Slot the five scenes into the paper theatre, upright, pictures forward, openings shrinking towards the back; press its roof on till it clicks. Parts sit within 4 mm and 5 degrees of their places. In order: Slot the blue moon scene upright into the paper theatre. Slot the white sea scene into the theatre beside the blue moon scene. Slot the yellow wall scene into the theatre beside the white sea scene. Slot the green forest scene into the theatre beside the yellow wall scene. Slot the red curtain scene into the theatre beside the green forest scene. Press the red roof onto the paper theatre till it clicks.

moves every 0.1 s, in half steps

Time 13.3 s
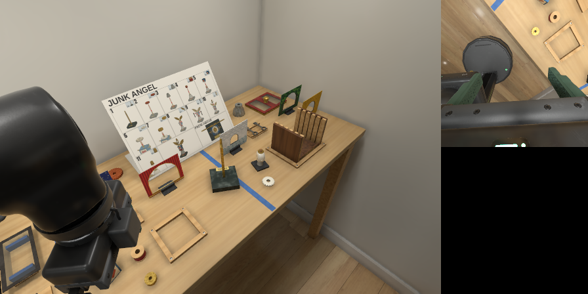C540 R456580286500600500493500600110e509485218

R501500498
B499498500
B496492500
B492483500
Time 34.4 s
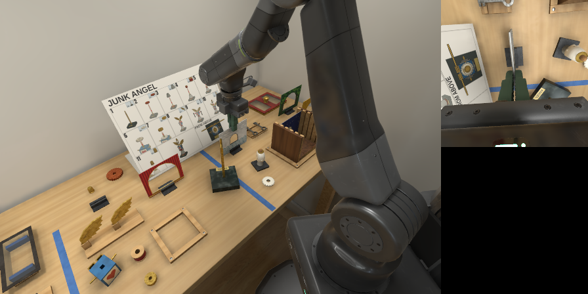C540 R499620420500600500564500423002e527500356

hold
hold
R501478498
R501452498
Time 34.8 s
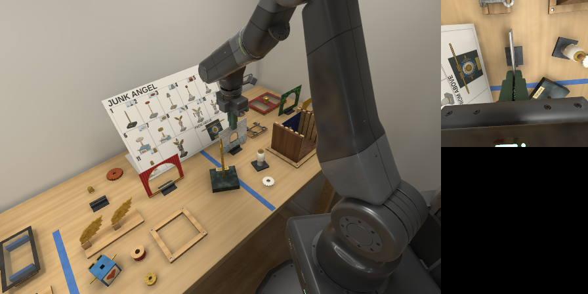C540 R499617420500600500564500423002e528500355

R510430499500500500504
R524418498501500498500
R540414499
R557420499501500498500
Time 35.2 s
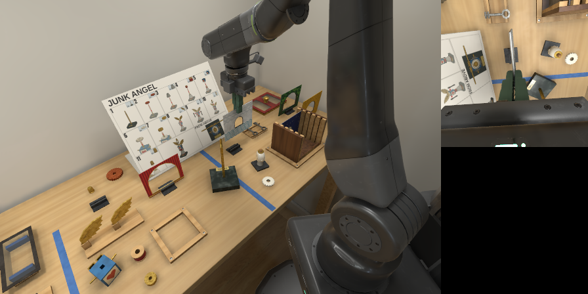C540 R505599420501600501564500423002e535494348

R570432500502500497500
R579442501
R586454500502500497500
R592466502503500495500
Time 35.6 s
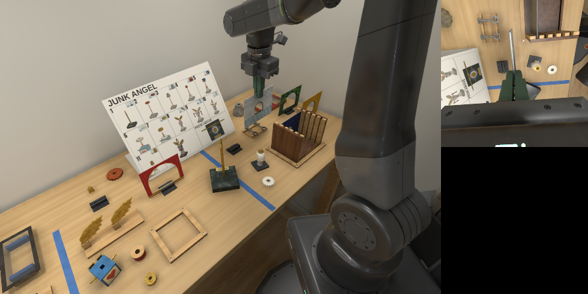C540 R523588421503600502564500423002e545490340

R594476503
R597486502502500497500
R593494500
R586496500
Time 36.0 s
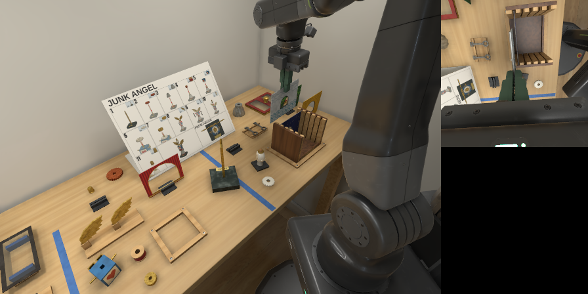C540 R544585422504600503564500423002e552488336

R568500499
R548502498
R523500500
hold
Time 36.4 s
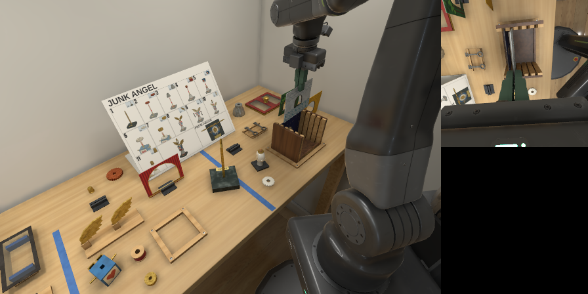C540 R553585422504600503564500423002e555488336

hold
hold
R499500497
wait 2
R498500496
hold
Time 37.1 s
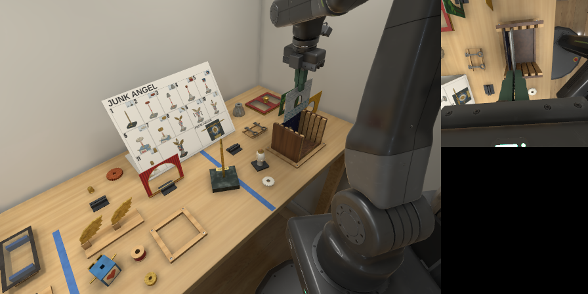C540 R553586422504600503564500423002e555488336

hold
hold
R502508501502498501500
R505516503
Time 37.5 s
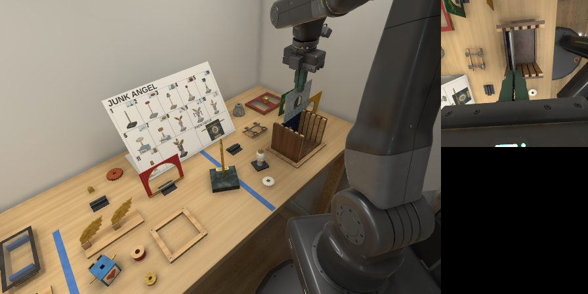C540 R553587422504600504565501424002e555488336

R503520502501498498500
R501520498
R498516496
R496512495
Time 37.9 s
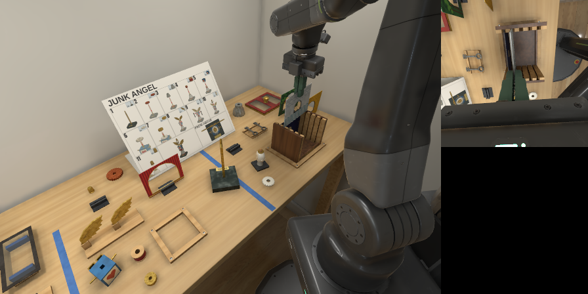C540 R553591422505600504565500424002e555488338

R498516496499500502500
R501526498497500505500
R505546503494500506500
R507566504494500506500
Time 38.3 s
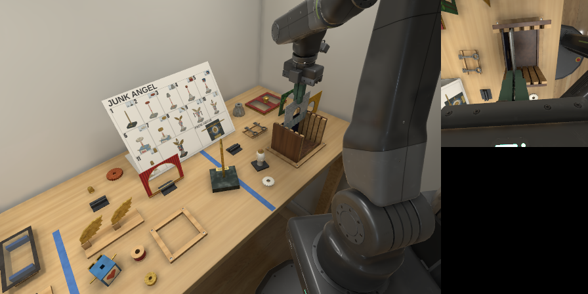C540 R554599423502600501565500424002e554489343

R503578502497500505500
R501582498
R499570497
R499550497
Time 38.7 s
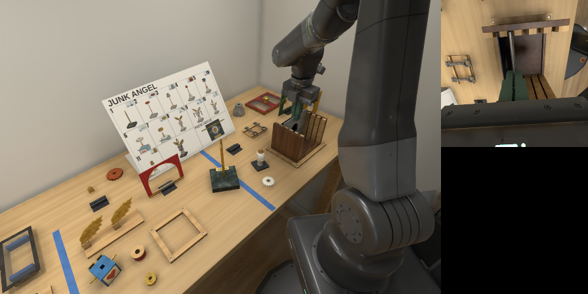C540 R554616423500600500565500424002e552494354

R499530497
R499516497
hold
hold
R499500497500500500510
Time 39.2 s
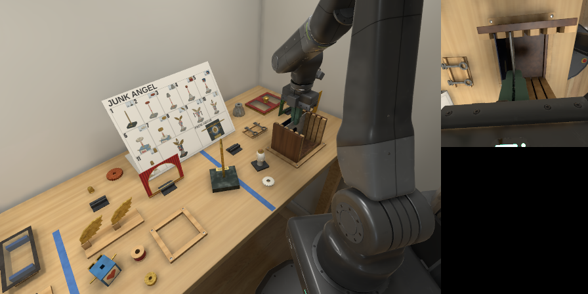C540 R554619423500600500565501424002e552495357

R498500499500500500508
hold
hold
R499496497
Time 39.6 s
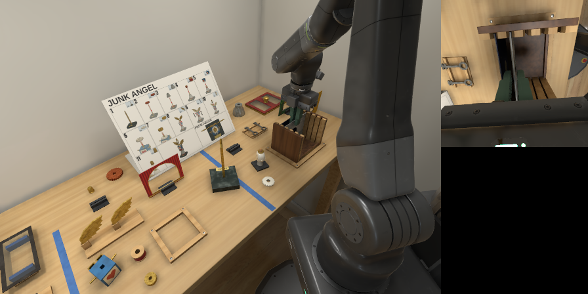C540 R554619423500600500565501424009e552495357

R499476497
R501452498500500500519
R507430509
R514418520
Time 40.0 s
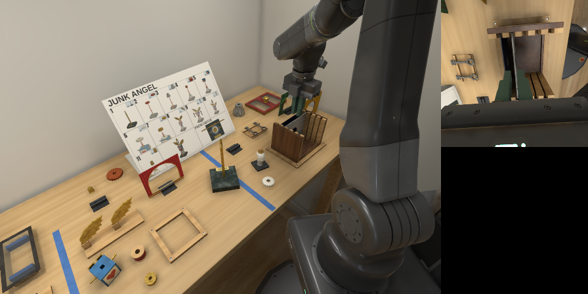C540 R555607425500600500565501424009e553493352

R527426540
R540442561
R548466575498502499500
R552484580
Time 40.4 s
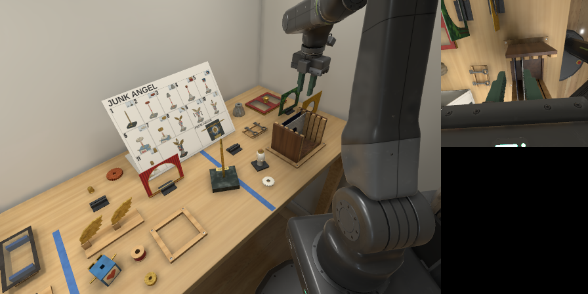C540 R564597439500600500564500424028e556494355

R554502581
R553514579
R551522575
R547524570
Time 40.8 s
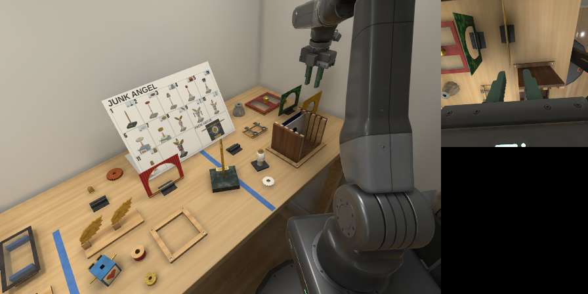C540 R576600457500600499564500423028e560503371

R535522554
R524516538
R511506516
hold
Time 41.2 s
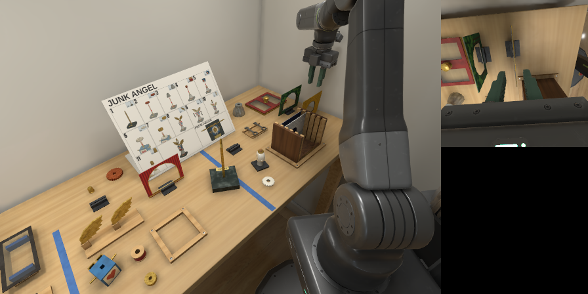C540 R581603464500600499564500423028e563509380

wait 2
R498500499
hold
R498498499
hold
R497498498
hold
